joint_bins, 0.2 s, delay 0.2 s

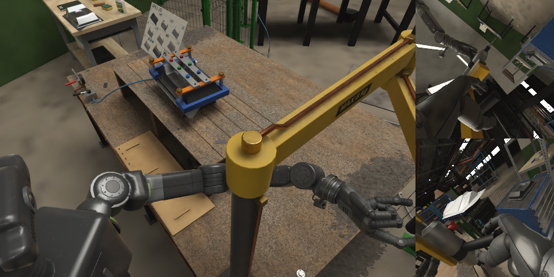R joints 95 32 -79 69 -94 28 -97, 698 -62 564, 26 92 -30, 96 -27 0, 41, tips 16 20 124, 21 74 125, 5 78 125, -12 73 122, -28 76 110. L joints 59 33 -28 78 101 -29 -142, 706 214 555, 97 -4 25, 5 100 0, 62, tips 15 -9 125, 24 -85 126, 6 -85 126, -10 -40 66, -22 -39 60. Torso joints 380. Base. Camera 356 -96 1090, -14 67 -73, 99 15 -5

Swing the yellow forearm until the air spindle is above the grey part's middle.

128 127 128 127 129 128 127 150 128 128 128 128 128 128 128 126 128 128 128 128 128 128 128 134 120 131 113 131 123 117 164 128 128 128 128 128 128 128 128 128 128 128 128 128 128 128 128 128 128 128
